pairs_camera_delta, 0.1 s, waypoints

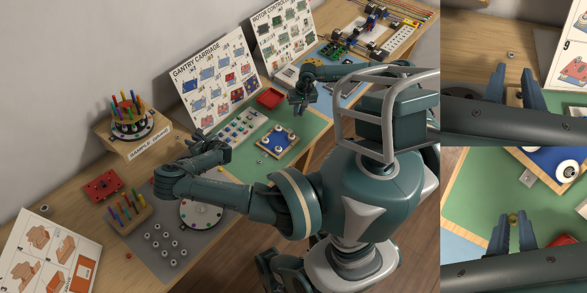R 324 -140 1418, 1 62 79, -99 9 -6, 13. L -115 -25 1339, -60 -25 76, 75 -51 42, 23. Base. Camera 1946, 0 -62 -78

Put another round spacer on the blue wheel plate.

R: position x=-53 y=+70 z=-60 rotation rx=-0.1 ry=+6.7 rz=+8.4 grip=-13 | L: position x=+0 y=+0 z=+0 rotation rx=+0.0 ry=+0.2 rz=-0.2 | base forward=+0 left=+0 turn_left=+0.0
